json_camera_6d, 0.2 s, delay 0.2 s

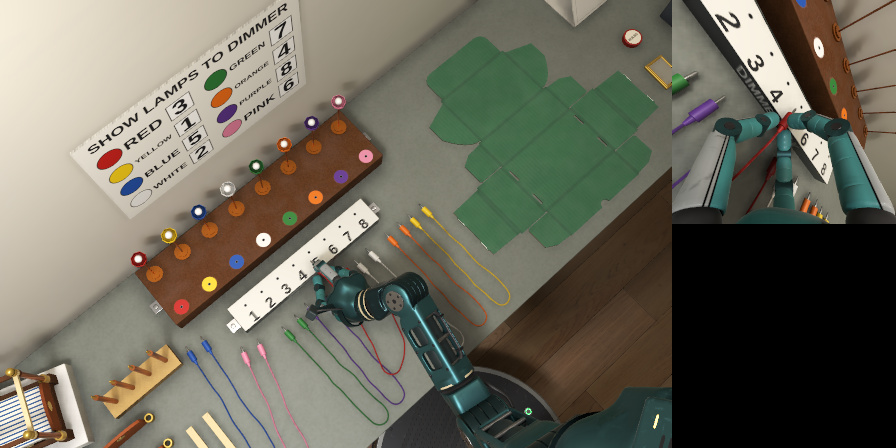R -28 100 1427, -51 -37 77, 44 -89 -13, 13, tips 0 -16 152, 12 7 150, -13 8 152. Base. Camera 2211, 0 -30 -96
{"arm": {"position": [-0.028, 0.100, 1.427], "rotation": [-0.735, -0.275, -0.620, 0.445, -0.886, -0.134], "gripper": 0.013, "thumb": [0.000, -0.016, 0.152], "index": [0.012, 0.007, 0.150], "middle": [-0.013, 0.008, 0.152]}, "base": [0.000, 0.000, 0.000]}

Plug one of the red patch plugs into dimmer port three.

{"arm": {"position": [-0.028, 0.102, 1.435], "rotation": [-0.743, -0.282, -0.607, 0.441, -0.888, -0.127], "gripper": 0.012, "thumb": [0.000, -0.012, 0.152], "index": [0.016, 0.009, 0.152], "middle": [-0.010, 0.006, 0.152]}, "base": [0.000, 0.000, 0.000]}
